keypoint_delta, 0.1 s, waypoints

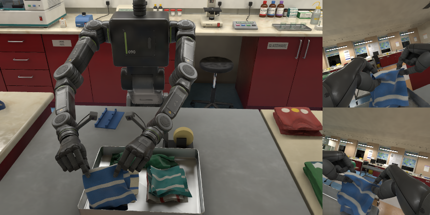R -219 571 593, 52 62 -59, -2 -68 -73, 0, tips 15 38 124, 16 54 125, 7 45 64, -10 43 56, -22 41 51. L -128 571 591, -54 62 -56, 2 68 73, 0, tips 15 -39 124, 18 -54 125, 7 -45 63, -10 -43 56, -22 -42 51. Base. Camera 1520, 0 51 86, 100 0 0

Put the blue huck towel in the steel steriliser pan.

R500515503500502502500502502t500507498i501494498m500500500r500499501l500500500 L499515502501502500501502500t501485494i501515494m500500500r500500500l501501501 B501499500
